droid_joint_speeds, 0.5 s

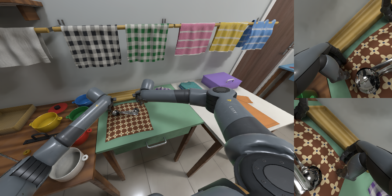R joints 67 52 -78 89 55 -50 56, 691 -141 797, -5 1 -100, 99 16 -5, 27, tips 17 27 123, 26 70 124, 6 70 124, -13 41 67. L joints 48 27 -45 81 30 -70 41, 698 78 797, -3 0 -100, -99 15 3, 29, tips 17 -25 124, 26 -70 125, 6 -70 124, -13 -40 67. Torso joints 555. Base. Head -17 40. Camera 129 -25 1320, 73 -23 -64, -30 -95 0

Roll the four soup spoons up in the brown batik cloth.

[-0.01, 0.02, 0.00, 0.05, -0.02, -0.01, 0.03, 0.86, 0.002, 0.014, -0.004, 0.000, -0.009, -0.002, 0.000, -0.008, -0.002, 0.000, 0.000, 0.000, -0.02, 0.01, 0.00, 0.05, -0.01, -0.02, 0.01, 0.76, 0.001, -0.005, 0.000, -0.001, 0.001, 0.000, 0.000, 0.005, 0.001, 0.001, -0.002, 0.001, 0.000, 0.000, 0.000, 0.000, 0.00, 0.00]
